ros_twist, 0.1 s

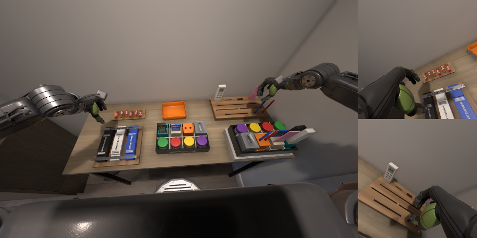R 498 -447 190, 1 2 -100, 100 0 1, 21, tips 15 29 124, 24 64 125, 6 65 125, -10 40 66, -21 39 60. L 422 311 202, 0 0 -100, -97 -25 0, 57, tips 15 -10 124, 24 -83 126, 7 -83 125, -10 -41 66, -22 -39 60. Base. Head -3 56. Camera 93 -5 621, 56 -3 -83, -6 -100 0

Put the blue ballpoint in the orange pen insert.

right_twist: {linear: {x: 0.049, y: -0.192, z: -0.010}, angular: {x: 0.06, y: 0.03, z: 0.08}}
right_gripper: {position: 0.021}
right_thumb: {thumb_x: 0.000, thumb_y: 0.000, thumb_z: 0.000}
right_index: {index_x: 0.000, index_y: 0.000, index_z: 0.000}
right_middle: {middle_x: 0.000, middle_y: 0.000, middle_z: 0.000}
right_ring: {ring_x: 0.000, ring_y: 0.000, ring_z: 0.000}
right_little: {little_x: 0.000, little_y: 0.000, little_z: 0.000}
left_twist: {linear: {x: 0.000, y: -0.003, z: 0.001}, angular: {x: 0.00, y: 0.00, z: 0.00}}
left_gripper: {position: 0.057}
left_thumb: {thumb_x: 0.000, thumb_y: 0.000, thumb_z: 0.000}
left_index: {index_x: 0.000, index_y: 0.000, index_z: 0.000}
left_middle: {middle_x: 0.000, middle_y: 0.000, middle_z: 0.000}
left_ring: {ring_x: 0.000, ring_y: 0.000, ring_z: 0.000}
left_little: {little_x: 0.000, little_y: 0.000, little_z: 0.000}
cmd_vel: {linear: {x: 0.000, y: 0.000}, angular: {z: 0.00}}
head: {pan: 0.00, tilt: 0.00}
